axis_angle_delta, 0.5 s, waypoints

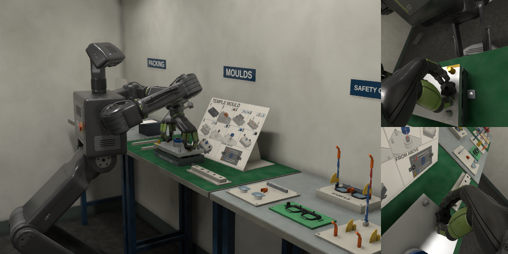R 418 -38 83, 1 2 -100, 32 -95 -1, 33, tips 14 23 123, 24 70 125, 6 72 125, -10 43 56, -22 42 51. L 386 157 87, -1 -2 -100, 80 59 -2, 33, tips 17 -22 124, 24 -70 126, 6 -70 125, -10 -43 56, -22 -42 51. Base. Camera -386 -1927 600, 39 90 -20, 92 -39 -1

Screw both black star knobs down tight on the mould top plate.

right position: 0.0 0.3 0.1; rotation: 0.63 0.67 0.39 0.4; gripper: 4.7; thumb: 0.0 -0.7 0.1; index: 0.0 0.8 0.0; middle: 0.1 0.7 0.0; ring: 0.0 -0.3 0.8; little: 0.0 -0.2 0.4
left position: 0.0 0.1 0.1; rotation: 0.59 -0.41 -0.70 0.2; gripper: 4.7; thumb: -0.2 0.6 0.0; index: -0.1 -0.9 0.0; middle: 0.0 -0.9 0.0; ring: 0.0 0.2 0.4; little: 0.0 0.1 0.3
base: 0.0 0.0 0.0
